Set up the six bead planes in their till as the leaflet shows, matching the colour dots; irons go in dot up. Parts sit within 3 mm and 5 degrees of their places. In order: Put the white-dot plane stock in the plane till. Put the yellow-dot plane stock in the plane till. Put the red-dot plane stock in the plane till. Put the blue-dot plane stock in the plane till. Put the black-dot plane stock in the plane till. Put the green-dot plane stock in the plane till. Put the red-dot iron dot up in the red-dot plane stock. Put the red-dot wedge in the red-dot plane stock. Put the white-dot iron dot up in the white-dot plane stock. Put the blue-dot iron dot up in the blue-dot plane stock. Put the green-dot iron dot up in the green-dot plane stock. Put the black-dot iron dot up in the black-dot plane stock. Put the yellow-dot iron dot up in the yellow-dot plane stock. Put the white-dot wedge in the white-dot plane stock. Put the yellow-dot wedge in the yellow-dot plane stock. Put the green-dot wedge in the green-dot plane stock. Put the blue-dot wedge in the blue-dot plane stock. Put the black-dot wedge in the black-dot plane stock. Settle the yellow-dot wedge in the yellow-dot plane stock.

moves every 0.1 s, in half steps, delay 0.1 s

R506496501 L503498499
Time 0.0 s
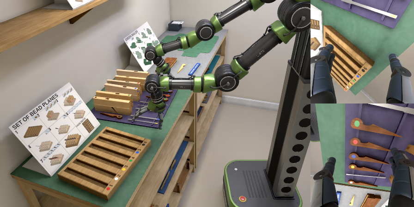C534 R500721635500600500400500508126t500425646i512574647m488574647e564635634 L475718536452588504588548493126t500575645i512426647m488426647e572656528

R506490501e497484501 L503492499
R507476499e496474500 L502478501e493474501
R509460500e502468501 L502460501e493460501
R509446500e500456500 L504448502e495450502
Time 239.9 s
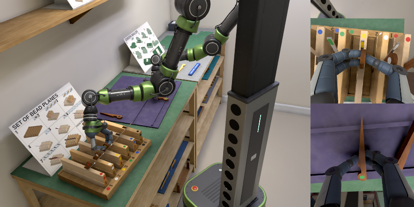C534 R487736623502600503530497595012t500484646i512513647m488513647e573653622 L430710481539590484453504412005t500512630i512490629m488490630e498661533

hold
L502504501t500496497
L501506503t500495497i500502500m500502499
L499506502
L499506502i500503500m500502499
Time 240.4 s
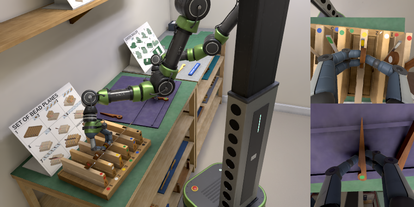C534 R487736623502600503530497595012t500484646i512513647m488513647e573653622 L429710482539590484453504412004t500512629i512490629m488490629e498660533

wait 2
L503502499
L503502499
hold
R503494499t500507498i500494498m500493497 Lt500494497i500505498m500503500
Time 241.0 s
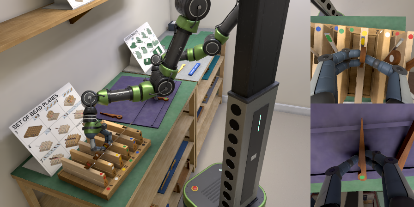C534 R487736623502600503530497595012t500484646i512513647m488513647e573653622 L429711482539591484453504412004t500511629i512490631m488490629e497660533

R503476499t500513495i500490496m500489495 L509502495t500491494i500507496m500505498
R501454498t500518492i500486494m500484493 L514504493t500490494i500508496m500506498
R496426489497502503500
R491406476491504505500 L513504495t500493496i500506497m500505499
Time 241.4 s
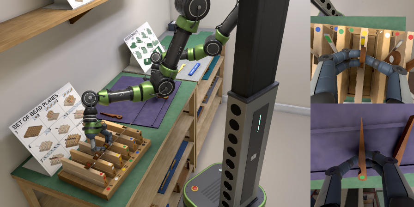C534 R487729622501600502531498595010t500485645i512513646m488512647e575655621 L429711482539591484453504412003t500511628i512490630m488490629e498661533

R478404451482510512500 Lt500498499i500502499m500502500
R465414426472514518500 Lt500501500i500499500m500499500
R454432406464518521500 Lt500502500i500498500m500498500
R446444395459520523500 Lt500503500i500497500m500496500
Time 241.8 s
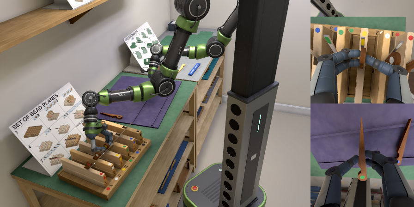C534 R480714611491599488537514592010t500485645i512513646m488512647e578657619 L430712481539591484453504412007t500513629i512489630m488489629e499661533

R444452394456522525500 Lt500503500i500497500
R444456394456522526500 L502494501
R444456394456522526500 L492468508502502501500
R443456392457522527500 L485442520505502502500t500505500i500495500m500497501
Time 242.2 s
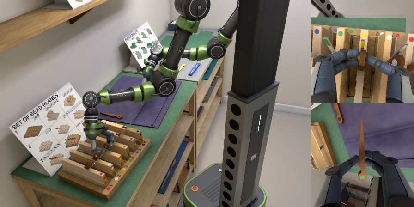C534 R469705591474590465544543579010t500485645i512513646m488513647e578657616 L430711481539591484453505412012t500515629i512486630m488486629e499661533

R443458392457524527500 L497424542516502509500t500506500i500494500m500495501
R445458391457524527500 L517424565528504515500m500495501
R445458391456522526500 L540434583540506518500m500496501
R445458391457522527500 L554444591546508520500
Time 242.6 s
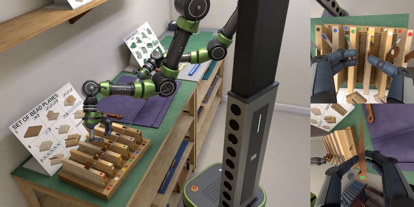C534 R459699574457576451545565561010t500485645i512513646m488513647e578657612 L430700490533594493450511414022t500521629i512481630m488482630e500661534

R446460393457522527500 L561450595549508522500
R448462399461522524500 L562454597551508523500
R456470417467520520500 L562454597551508523500
R466476437476516516500 L562456597552508521500
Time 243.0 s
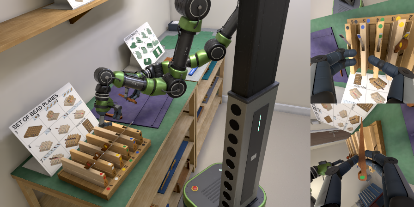C534 R449691555441554440540584537010t500485645i512513646m488513647e573654606 L439691507520596519443527422024t500521629i512480630m488480630e511666537

R483488464 L560456596552508521500
R496494485494504504500 L559458594550506520500
R502496496 L551472583542506519500
L539490570531504514500
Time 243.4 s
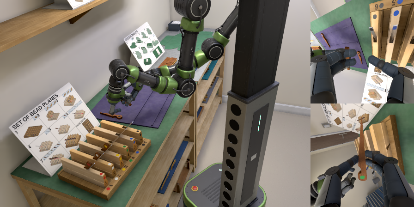C534 R445689548435546440537589527010t500485645i512513646m488513647e569651602 L449683525510588546436541435024t500521629i512480630m488480630e523668541

L526512555520502509500
L515526541512502503500
L510534533
L506536527t500497500i500504500m500504500
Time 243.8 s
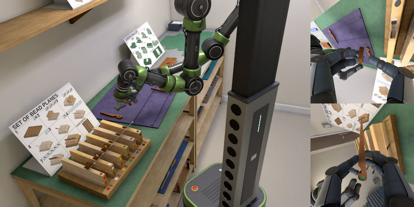C534 R445689548435546439537589527010t500485645i512513646m488513647e569651602 L453686535507583556432545442024t500521629i512480630m488480630e533669545

L505524518t500496500i500505500
Lm500505500
Lt500496500i500505500m500505500
Lt500496500i500505500m500505500
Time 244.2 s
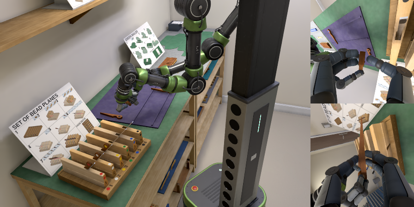C534 R445689549435546439537589527010t500485645i512513646m488513647e569651602 L453690538507582556432545442015t500517629i512485630m488485630e536669546

Lt500496500i500505500m500505500
Lt500496500i500505500m500505500
Lt500496501i500505500m500500501
Lt500499499i500501499m500501499
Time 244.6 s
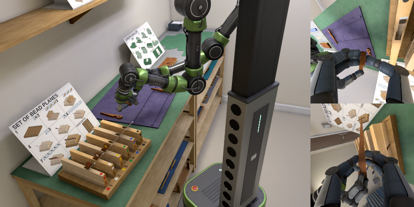C534 R445689548435546440537589527010t500485645i512512646m488513647e569651602 L453690538507582556432545442007t500514629i512489631m488489631e536669546

Rt500517494m500483493 Lt500495496i500503497m500504497
Lt500491493i500507495m500508495
Lm500508496
Li500508496m500508496
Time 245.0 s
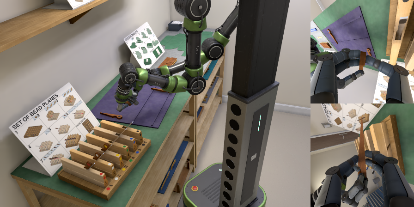C534 R445689548435546439537589527010t500485646i512512646m488512647e569651602 L453690538507582556432545442005t500512628i512490630m488490630e536669546

Lt500491495
hold
Li500507497
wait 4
R504498502
hold
hold
Rt500509497i500493498m500492497 Lt500490494i500509496m500509496
Rt500501500i500499500m500499500 Lt500489493i500509495m500509495
R504498500t500499500i500501500m500501500 Lm500510495
Rt500497500i500503500m500503500
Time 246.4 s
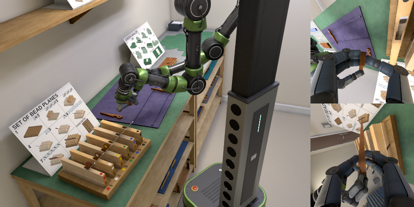C534 R445689549435546439537589527013t500484646i512513647m488513648e569651602 L453690538507582556432545442005t500512628i512490630m488490630e536669546

Rt500496499i500504499m500504499
Rt500495499i500506499m500507499
Ri500505500m500505500
Rt500498500
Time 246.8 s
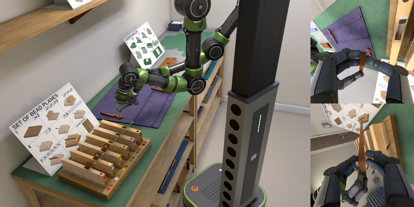C534 R445689549435546440537589527022t500479645i512518646m488518647e569651602 L453690538507582556432545442005t500512628i512490630m488490630e536669546

Rm500501500
Rt500501500
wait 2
R515490511 L497502488496498498500
R537478534 L483506464491498496500
R556478562506496496500t500502499i500498499m500498499 L476500435478496490500
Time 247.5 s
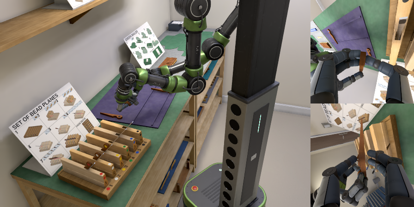C534 R446688550435546440537589527024t500479645i512520647m488520647e573653603 L453690536507583555433545441005t500512628i512490630m488490630e534669545

R567490586517492492500t500505499i500496499m500495499 L479488410461494480500
R564508603525488487500t500501500i500499500m500499500 L484474397448492475500
R559526609530486481500t500503499i500497499m500497499 L487468391441490470500
R554536611534484478500t500498501i500501501m500502501 L489466390439490469500
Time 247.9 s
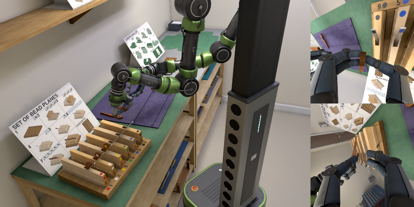C534 R457687565440555442540583538019t500482645i512518646m488517646e584660610 L449688520515592535440537429005t500512628i512490630m488490630e521668541

R552542610534482478500 L489466390439490469500
R552542610534482478500i500502501 L490470393441490470500
R555542609535482476500m500501500 L491478397444490473500
R555542609536482477500 L493496416453492477500
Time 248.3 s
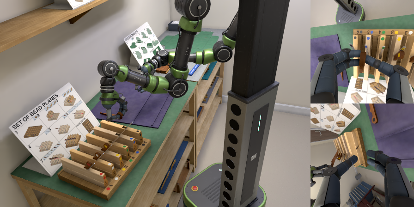C534 R466695585455574450545568558022t500480646i512519647m488519647e586661616 L446683500532595503451519415005t500512628i512490630m488490630e510665537

R555542609536482477500 L498520445468496484500
R553542608536482479500 L500530470482498492500
R553540608536482479500
R553540608536482479500 L502506496496500500500
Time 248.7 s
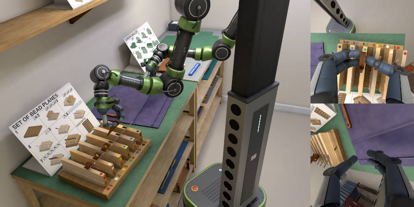C534 R476703605470588464546547575022t500480646i512519647m488519647e585660620 L446686490540591487455508411005t500512628i512490630m488490630e508665537

R553540608536482477500 L504500500
R553542608536482477500
R551542608536482477500
R552544606534482478500
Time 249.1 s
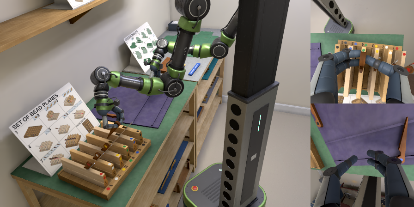C534 R484710622484596479543526587022t500480646i512519647m488519647e584659624 L446687490541590486455507411005t500512628i512490630m488490630e509665537

R549544602534482478500
R543552587530486482500
R531558559521490487500
R520552533512494492500
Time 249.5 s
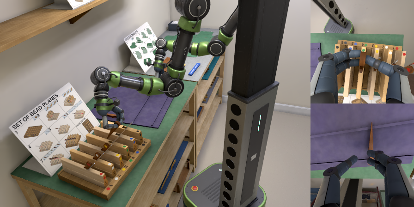C534 R494720643499600500535501594022t500480646i512519647m488519647e581657628 L446687490541590486455507411005t500512628i512490630m488490630e509665537

R510532513
hold
R503500499
hold
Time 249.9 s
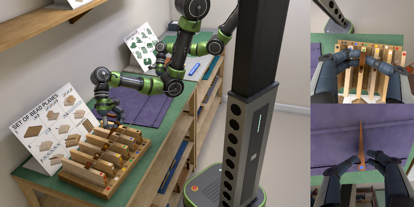C534 R495726645502600503533496594022t500480646i512519647m488519647e580656629 L446687490541590486455507411005t500512628i512490630m488490630e509665537

Lt500490494m500510494
hold
hold
R503512499 L510506498
R503526499 L518512495499500502500
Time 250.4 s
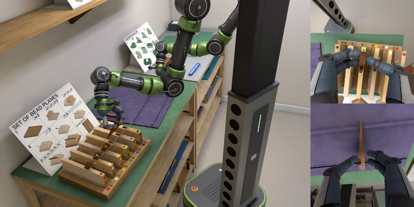C534 R495726645501600503533496594022t500480646i512519647m488519647e580656629 L446687490541590486455507411005t500512628i512490630m488490630e509665537

R503534499 L523516493
R501532498 L524514491
R503528499 L519512491
R503524499 L514510493
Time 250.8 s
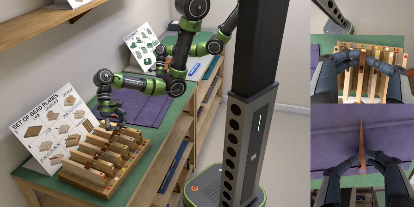C534 R495731645502600503533496594022t500480646i512519647m488519647e579655629 L449690489540591486455506411005t500512628i512490630m488490630e513666538

R503520499 L508506492
R502516501 L505502493
R502510501 L502502495
L503502497498498499500
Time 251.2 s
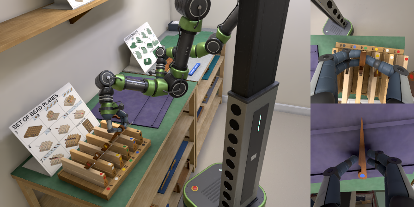C534 R495735645501600503533496594022t500480646i512519647m488519647e578655630 L450691488540591486455506411005t500512628i512490630m488490630e513666538

L502506501
L503506503
L503506503
hold
